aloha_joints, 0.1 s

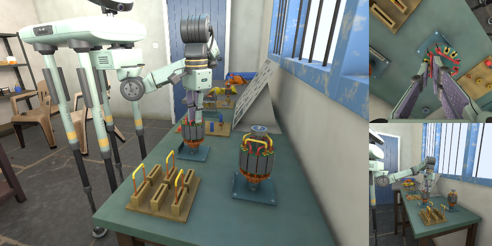R joints -28 107 72 104 68 105 47, 625 -205 144, -2 2 -100, -79 62 3, 8. Torso joints 584. Base. Camera 822 -716 341, -40 84 -37, 91 41 -5
[-0.481, 1.859, 1.250, 1.807, 1.186, 1.824, 0.815, 0.07, 0.584, 0.000, 0.000, 0.000]

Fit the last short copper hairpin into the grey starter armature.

[-0.479, 1.860, 1.249, 1.804, 1.186, 1.825, 0.816, 0.15, 0.584, 0.000, 0.000, 0.000]
